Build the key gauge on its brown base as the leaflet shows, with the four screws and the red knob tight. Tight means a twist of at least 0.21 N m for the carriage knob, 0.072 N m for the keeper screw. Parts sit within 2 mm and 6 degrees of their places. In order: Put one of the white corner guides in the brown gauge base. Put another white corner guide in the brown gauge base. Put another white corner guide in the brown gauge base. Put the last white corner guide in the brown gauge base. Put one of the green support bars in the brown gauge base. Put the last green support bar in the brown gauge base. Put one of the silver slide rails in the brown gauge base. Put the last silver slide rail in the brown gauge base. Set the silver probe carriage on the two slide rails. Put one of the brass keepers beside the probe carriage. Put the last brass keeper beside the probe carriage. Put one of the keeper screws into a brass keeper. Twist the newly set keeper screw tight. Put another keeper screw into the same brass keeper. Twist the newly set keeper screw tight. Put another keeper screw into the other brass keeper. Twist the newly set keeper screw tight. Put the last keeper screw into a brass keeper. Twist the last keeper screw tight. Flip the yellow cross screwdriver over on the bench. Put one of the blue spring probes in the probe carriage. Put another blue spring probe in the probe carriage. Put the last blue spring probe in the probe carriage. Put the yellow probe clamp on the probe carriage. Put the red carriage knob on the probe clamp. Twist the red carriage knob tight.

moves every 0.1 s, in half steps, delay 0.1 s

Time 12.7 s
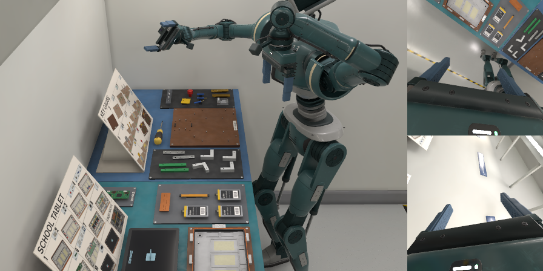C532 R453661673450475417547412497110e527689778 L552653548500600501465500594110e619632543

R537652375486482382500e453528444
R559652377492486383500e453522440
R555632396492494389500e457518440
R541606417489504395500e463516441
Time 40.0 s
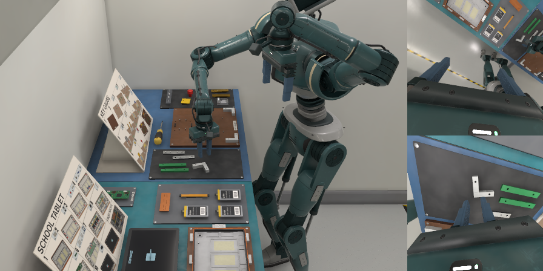C532 R501767634501600500408500461026e500695709 L552653548500600501465500594110e619632543

R504520478500516502500
R501516494
R498510500
R500504500
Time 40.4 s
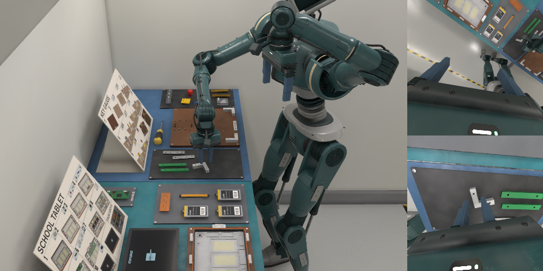C532 R502770630500600500404500471026e502698702 L552653548500600501465500594110e619632543

hold
hold
hold
R500512500
R500526500
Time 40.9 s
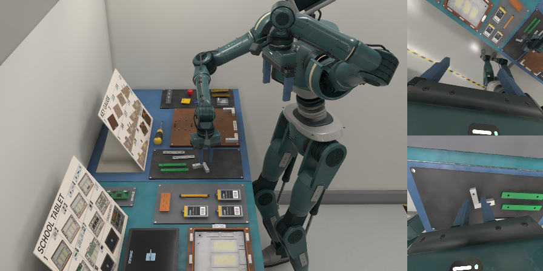C532 R502771630500600500404500471026e502698702 L552653548500600501465500594110e619632543

R500534500
R500532500
R500522500
R500512500
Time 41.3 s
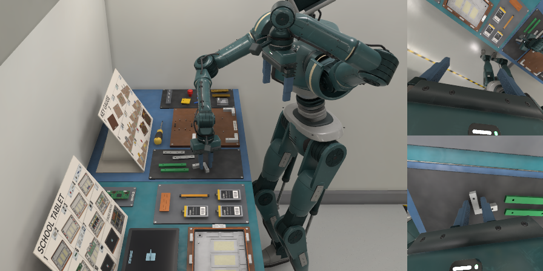C532 R502777630500600500404500471026e503701701 L552653548500600501465500594110e619632543

hold
hold
R500500500500500500474
hold
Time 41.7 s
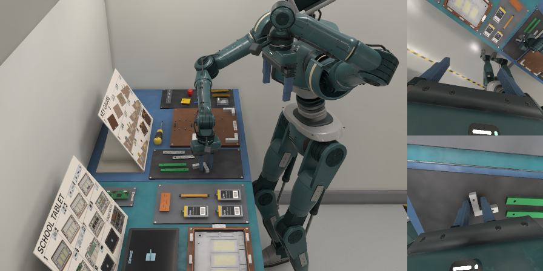C532 R502778630500600500404500471025e504702701 L552653548500600501465500594110e619632543

hold
hold
hold
hold
R500488500e494488501
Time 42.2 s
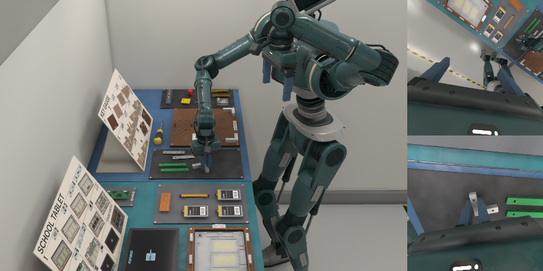C532 R502778630500600500404500471013e504702701 L552653548500600501465500594110e619632543

R500474502e490480505
R497452508
R498440522500496500500
R497452554500484500500
